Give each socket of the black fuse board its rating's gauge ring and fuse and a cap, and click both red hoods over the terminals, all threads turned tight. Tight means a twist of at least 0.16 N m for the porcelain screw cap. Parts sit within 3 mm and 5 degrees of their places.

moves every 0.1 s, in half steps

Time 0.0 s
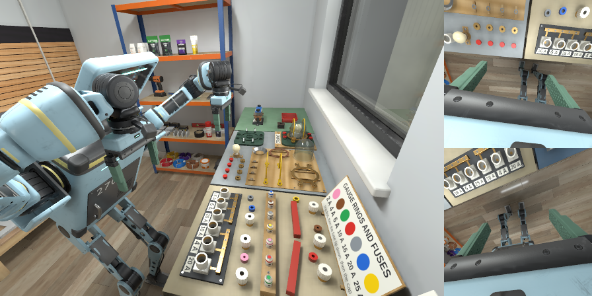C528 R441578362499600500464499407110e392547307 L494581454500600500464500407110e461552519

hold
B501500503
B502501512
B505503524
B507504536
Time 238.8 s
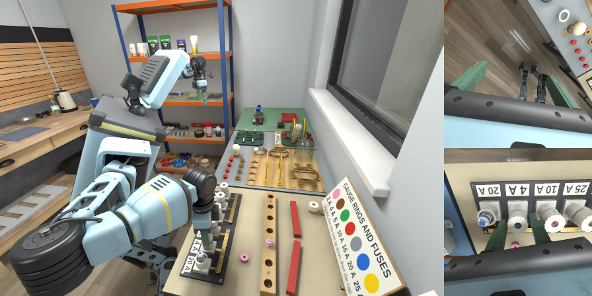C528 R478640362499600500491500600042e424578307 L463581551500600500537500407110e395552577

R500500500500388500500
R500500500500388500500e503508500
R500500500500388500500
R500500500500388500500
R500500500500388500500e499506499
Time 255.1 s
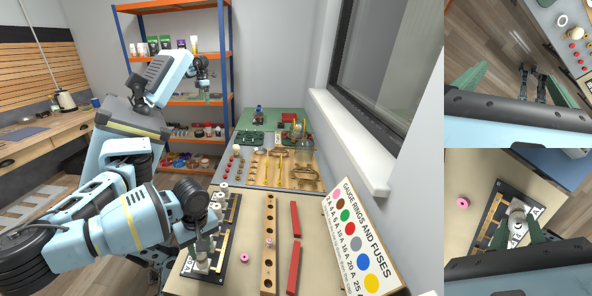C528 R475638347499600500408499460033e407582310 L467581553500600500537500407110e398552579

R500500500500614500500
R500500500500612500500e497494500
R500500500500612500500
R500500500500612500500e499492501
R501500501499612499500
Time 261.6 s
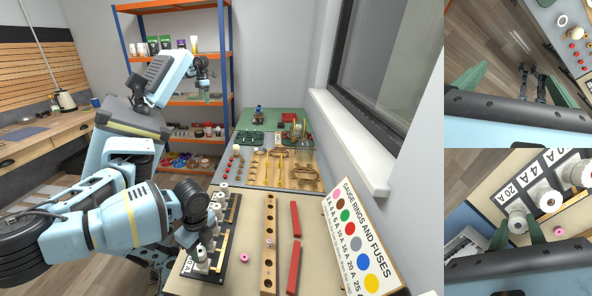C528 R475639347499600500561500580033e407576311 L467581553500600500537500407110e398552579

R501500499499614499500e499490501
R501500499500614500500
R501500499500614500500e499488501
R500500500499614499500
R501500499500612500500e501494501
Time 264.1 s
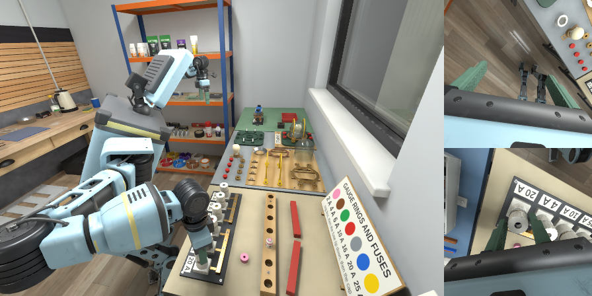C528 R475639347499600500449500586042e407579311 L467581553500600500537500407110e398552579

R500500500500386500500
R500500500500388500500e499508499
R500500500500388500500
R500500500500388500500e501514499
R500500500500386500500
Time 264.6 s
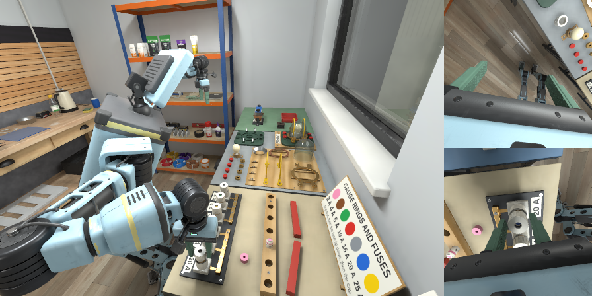C528 R475639347500600500400500499042e407581310 L467581553500600500537500407110e398552579

R500500500500386500500e499510499
R500500500500388500500
R500500500500388500500e499510499
R500500500500388500500
R500500500500402500460e499508499
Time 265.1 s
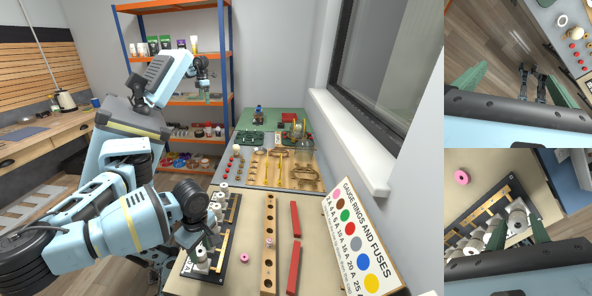C528 R475639347500600500450500414041e407583310 L467581553500600500537500407110e398552579

R500500500500480500460
R500502500500564500465e504498502
R500502500500606500500
R500502500500612500500e501494501
R500502500500614500500
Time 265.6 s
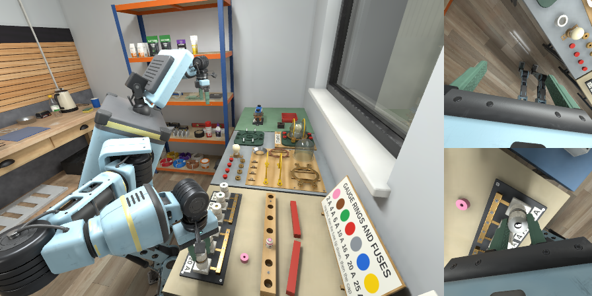C528 R475639347500600500408500462032e407582310 L467581554500600500537500407110e398552579

R500502500500612500500e500496500
R500502500500612500500
R500502500500612500500
R500500500500614500500e501492501
R500500500500614500500
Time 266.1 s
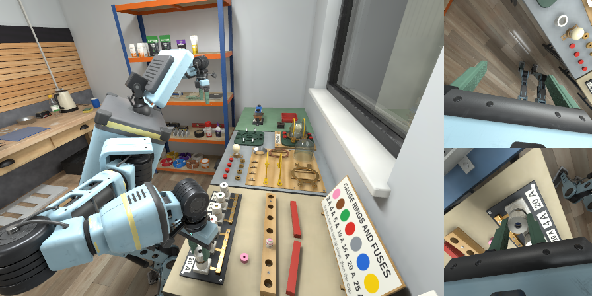C528 R475639347499600500421500561032e407580310 L467581554500600500537500407110e398552579

R500500500500614500500e500494500
R500500500500614500500
R500500500500614500500e497490500
R500500500501612499500
R500500500501612499500e500496503
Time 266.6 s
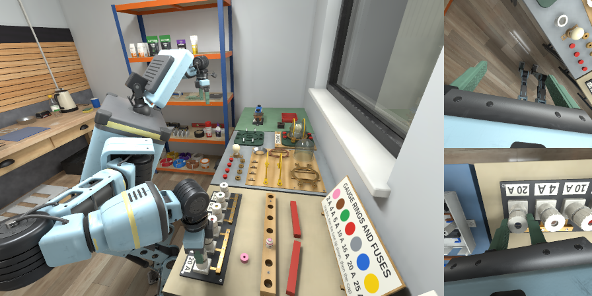C528 R475640347499600500513500599032e407577311 L467581553500600500537500407110e398552579

R500500500500612500500
R500500500500614500500e497492500
R500500500501614499500
R500500500500612500500e499490501
R500500500500612500500
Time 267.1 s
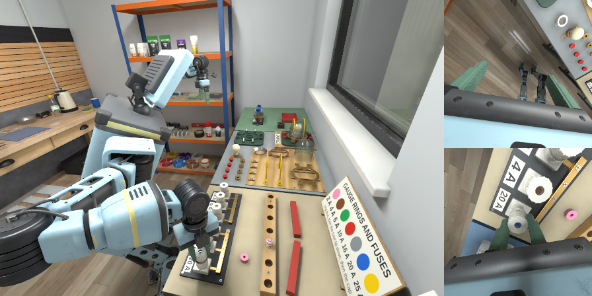C528 R475640347499600500588501548032e407575311 L467581554500600500537500407110e398552579

R500500500499614499500e499492501
R500500500499614499500
R500500500500612500500e499492501
R500500500501606499500
R500500500499566499500
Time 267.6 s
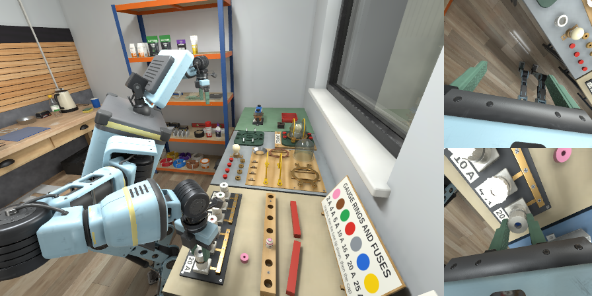C528 R475640347499600500583501444032e407572312 L467581554500600500537500407110e398552579

R500500500499524499500
hold
hold
R500500500500454500510e500510497
R500500500500408500500
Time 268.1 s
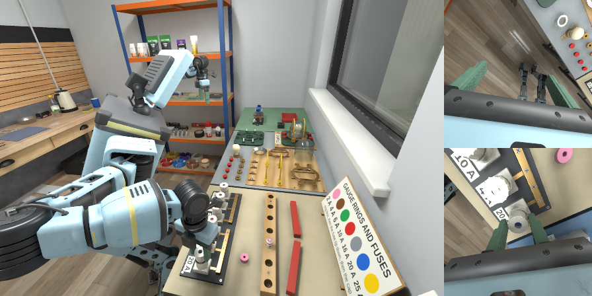C528 R475640347499600500587501451039e407572312 L467581553500600500537500407110e398552579

R501500499499388499500e500514497
R500500500499386499500
R500500500500388500500e497512497
R500500500500388500500
R500500500500386500500e501512499
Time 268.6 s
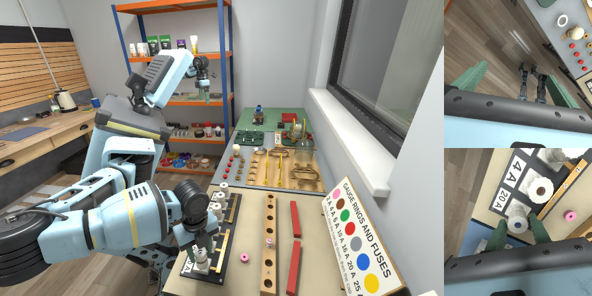C528 R475640347499600500580500560042e407575311 L467581553500600500537500407110e398552579

R500500500500386500500
R500500500500388500500e501512499
R500500500500388500500
R500500500500388500500e501512499
R500500500500388500500
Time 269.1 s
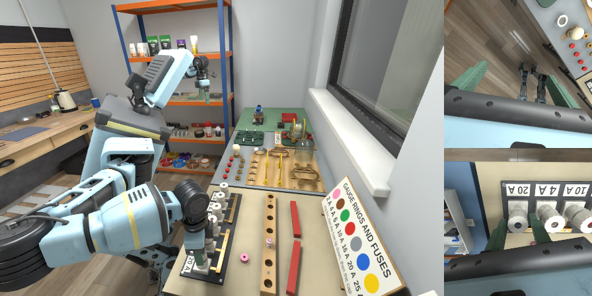C528 R475640347499600500499500600042e407578311 L467581553500600500537500407110e398552579

R500500500500388500500e497514497
R500500500500386500500
R500500500500386500500
R500500500500388500500e499508499
R500500500500388500500
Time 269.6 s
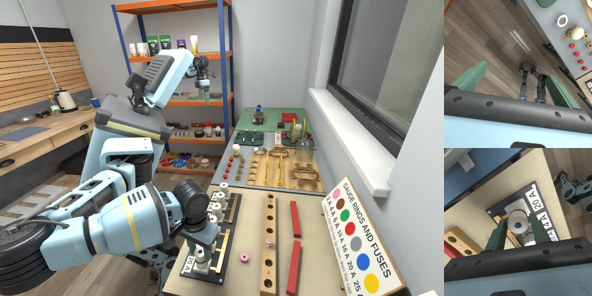C528 R475640347500600500408500540042e407580311 L467581554500600500537500407110e398552579

R500500500500388500500e501512499
R500500500500388500500
R500500500500386500500e499510499
R500500500500386500500
R500500500500388500500e503508500
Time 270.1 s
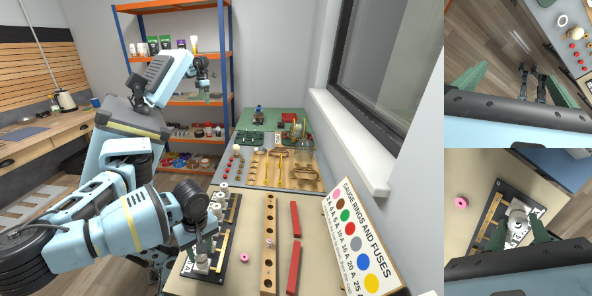C528 R475640347500600500420500440042e407582310 L467581553500600500537500407110e398552579

R500500500500388500500
R500500500500402500460e503508500
R500500500500480500460
R500500500500564500467e500500500
R500500500500606500500
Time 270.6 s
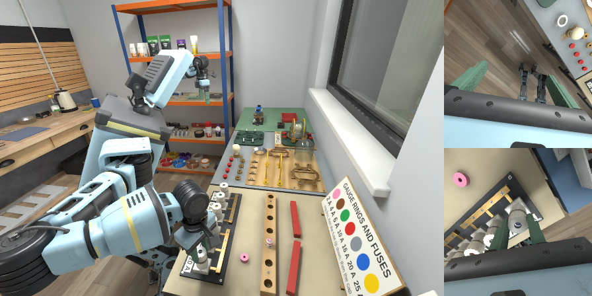C528 R475640347500600500431500427032e407583310 L467581553500600500537500407110e398552579

R500500500500612500500e501494501
R500500500500614500500
R500500500500614500500e500494500
R500500500500612500500
R500500500500612500500e500496500
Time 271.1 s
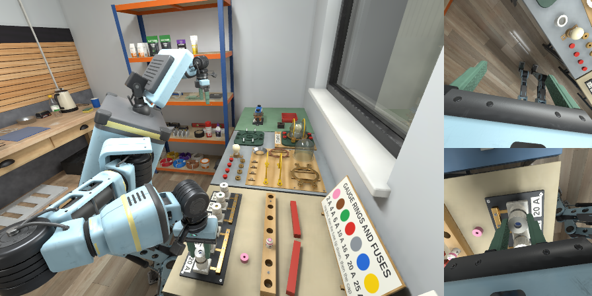C528 R475640347500600500403500523032e407581310 L467581553500600500537500407110e398552579

R500500500500614500500
R500500500500614500500e501494501
R500500500500614500500
R500500500500612500500e500492500
R500500500500612500500
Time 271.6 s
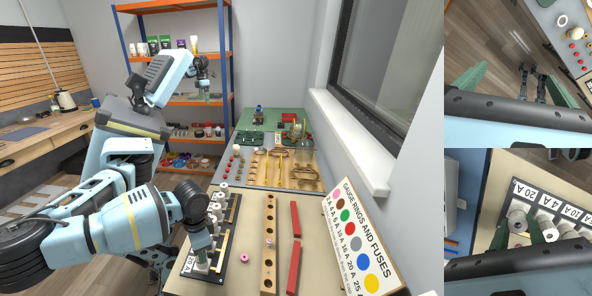C528 R475640347499600500471500596032e407579311 L467581553500600500537500407110e398552579

R500500500500612500500e501492501
R500500500500614500500
R500500500500614500500e497494500
R500500500500614500500
R500500500500612500500e497492500
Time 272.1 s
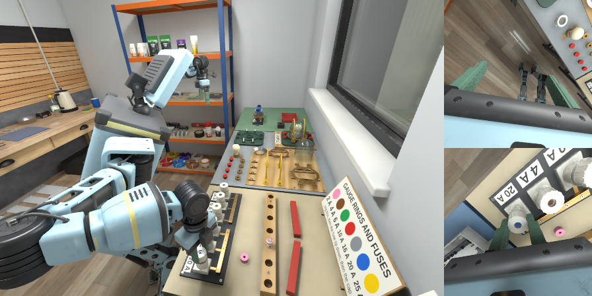C528 R475640347499600500569501573032e407576311 L467581553500600500537500407110e398552579

R500500500501612499500
R500500500500614500500e499492501
R500500500500614500500
R500500500500618500500e501492501
R500500500500618500500
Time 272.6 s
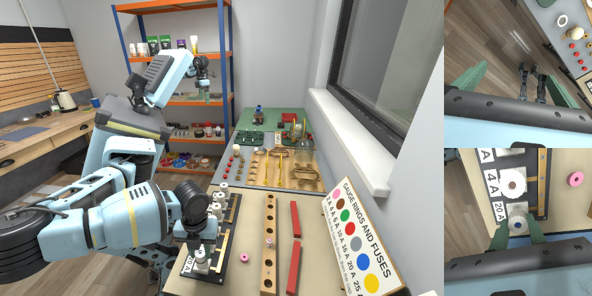C528 R475640347499600500599501488033e407574312 L467581553500600500537500407110e398552579

R500500500500608500500e501492501
R500500500500570500500
R500500500500528500500
hold
hold
R500500500500504500512
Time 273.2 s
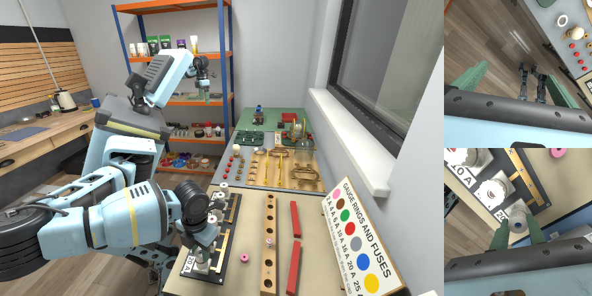C528 R475640347499600500581501442032e407572312 L467581553500600500537500407110e398552579

hold
hold
hold
hold
hold
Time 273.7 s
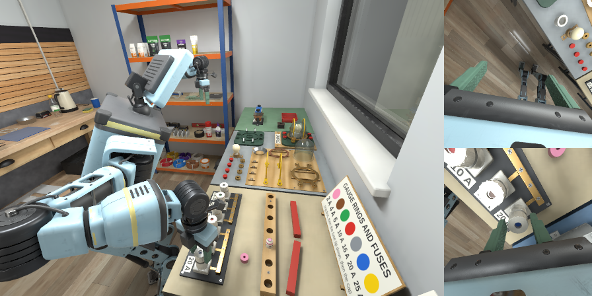C528 R475640347499600500580501441044e407572312 L467581553500600500537500407110e398552579

R500486500
R501472501500498500503
R503458509500494500500
R504452521500484500500
R510460543500458500500e537512493
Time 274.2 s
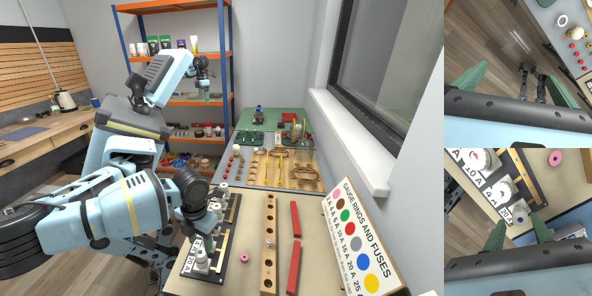C528 R476631350500600500586500449047e408572312 L467581553500600500537500407110e398552579

R515474563500430500500e563524488
R518488571500408500500e578524490
R518496574500394500500e589528493
R516498575500388500500e598534499
R518498577500388500500
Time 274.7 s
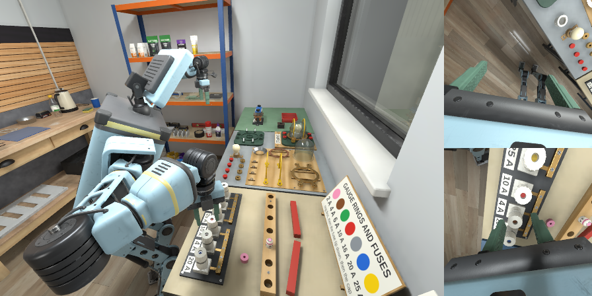C528 R480628370500600500593500537047e429579310 L467581553500600500537500407110e398552579

R519498576500388500500
R519498576500386500500
R518498574500388500500
R518498574500388500500
R516498575500386500500
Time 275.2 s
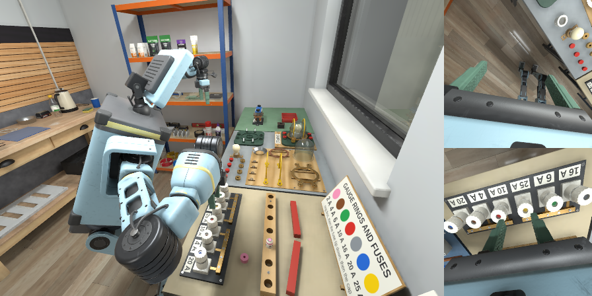C528 R484628388500600500523500597047e459588317 L467581553500600500537500407110e398552579

R516498575500388500500e600538560
R518498574500388500500e593532569
R519496576500388500500e586526573
R516498575500386500500e576518574
R516502575500390500500e563496570
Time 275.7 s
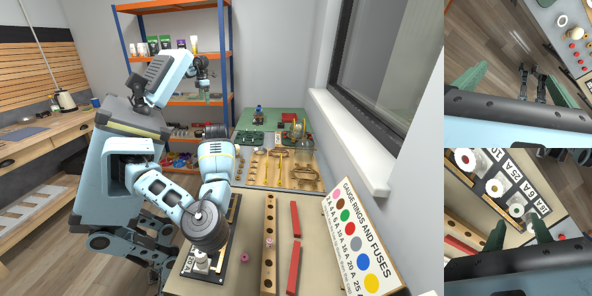C528 R489627411500600499420500560047e484597336 L467581553500600500537500407110e398552579

R518512571500402500500e551492559
R517520564500418500500e541494555
R510526543500448500500e523496530
R505526520500476500500e508500512
R501516507501492499500
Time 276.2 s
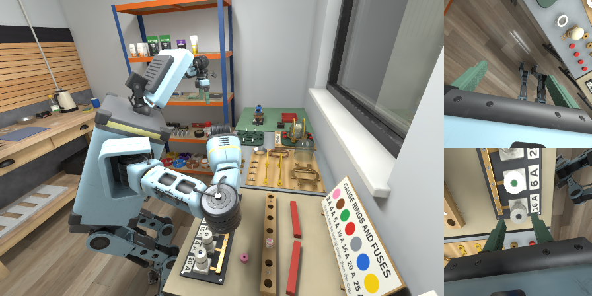C528 R492632422500600499401500513047e493595347 L467581554500600500537500407110e398552579

hold
R500500500
hold
R500502500
R499512499501500501500
R499524499
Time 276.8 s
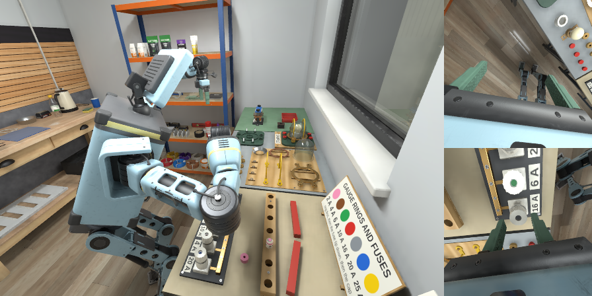C528 R492635422500600500401500512047e492596347 L467581554500600500537500407110e398552579

R499528499
R500526500
R499522501
R500518500
hold
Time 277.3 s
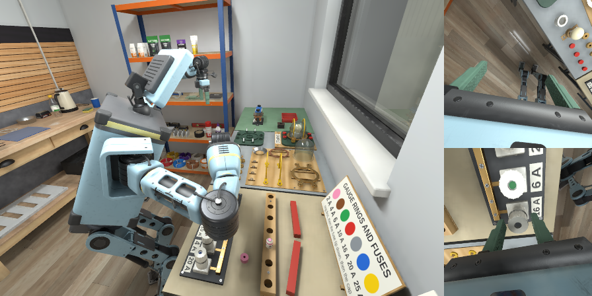C528 R492641422499600500401499512047e492599346 L467581553500600500537500407110e398552579

R500502500
R500500500500500500460
R500500500500500500460
R500500500500500500460
R500500500500500500467
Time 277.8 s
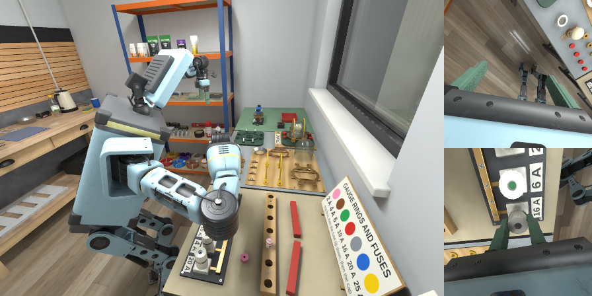C528 R492641422499600500401500512032e492599346 L467581553500600500537500407110e398552579

R500500500500508500500
R500500500500546500500
R500500500499588501500
R500500500499612501500e501496499
R500500500500618500500
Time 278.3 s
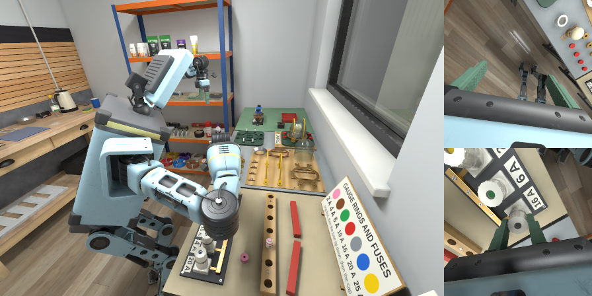C528 R492641422499600499427500568033e492599347 L467581553500600500537500407110e398552579

R500500500500616500500
R500500500500610500500
R500500500500572500500
R500500500500528500500
hold
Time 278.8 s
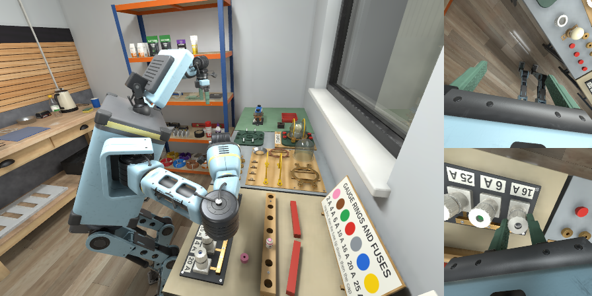C528 R492641422499600500479500598033e492599346 L467581553500600500537500407110e398552579

hold
R500500500500504500511
hold
hold
hold
hold
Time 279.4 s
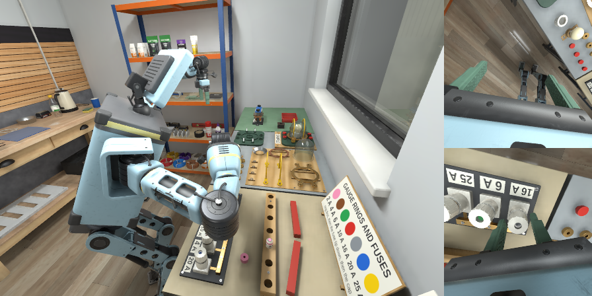C528 R492641422499600500480500598044e492599346 L467581553500600500537500407110e398552579

hold
R500484500
R501468499500500500492
R511458495500496500500e501476499
R527456488500490500500
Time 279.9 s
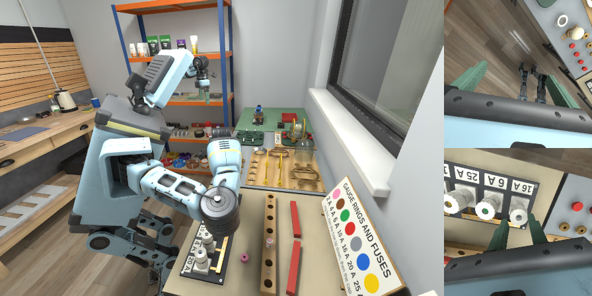C528 R494634422499600500478500598036e492596346 L467581554500600500537500407110e398552579

R557470473500476500500
R582490461500462500500
R595506455500452500500
R599512453500448500500
R599514453500446500500
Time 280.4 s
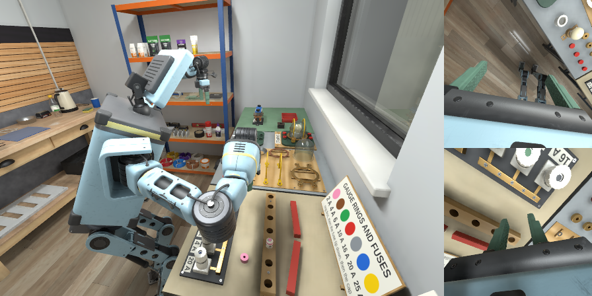C528 R517633411498600500443499582036e489596342 L467581553500600500537500407110e398552579

R599514453499446499500
R599514453500446497500
R598516455501444499500
R599516456500444500500e511494514
R599518456499446499500e518494525
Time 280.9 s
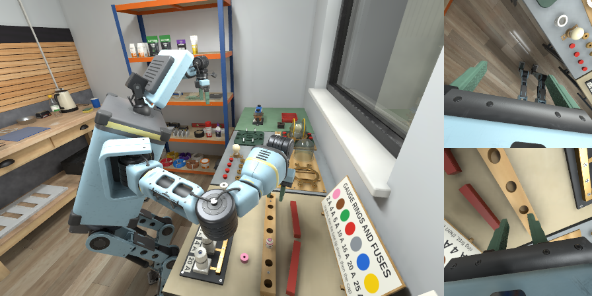C528 R543637399498600500410498544036e490596344 L467581553500600500537500407110e398552579

R595524457500452497500
R583534463500458497500
R553540475499472499500
R526536489499486499500
R509522497499494499500
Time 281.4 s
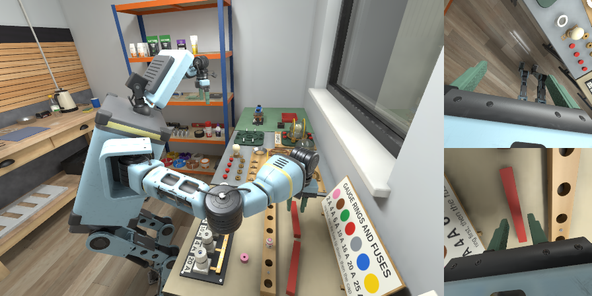C528 R558645392498600500402499519036e494598350 L467581553500600500537500407110e398552579

hold
hold
hold
hold
R501514501501502499500
R503528500501504499500
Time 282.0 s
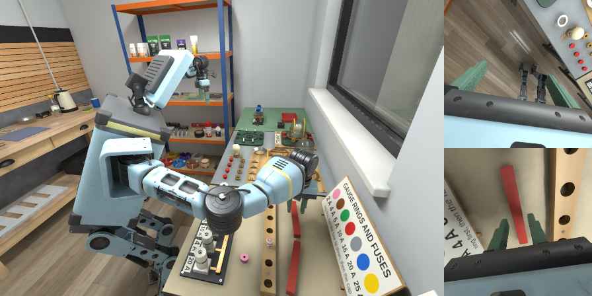C528 R558647392499600500402499518036e494599350 L467581554500600500537500407110e398552579

R503534500500504500500
R503530500500504500500
R500524500
R500518500
R500510500
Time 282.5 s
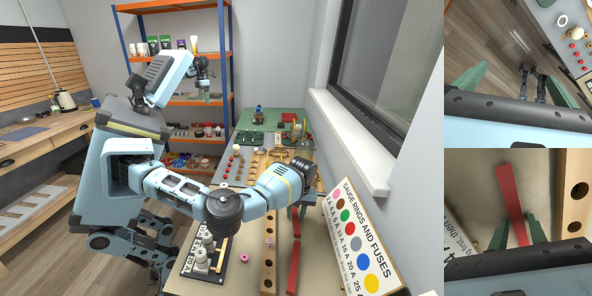C528 R558654392499600500402500521036e494601350 L467581553500600500537500407110e398552579

hold
hold
R500500500500500500464
hold
hold
hold
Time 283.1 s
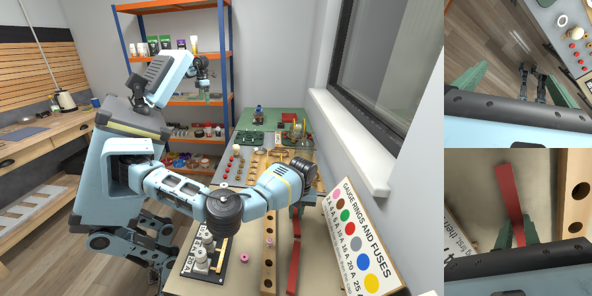C528 R558654392499600500402500521020e494601350 L467581553500600500537500407110e398552579

hold
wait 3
R497484500
R491468503
R469454508501500499500
R442450514
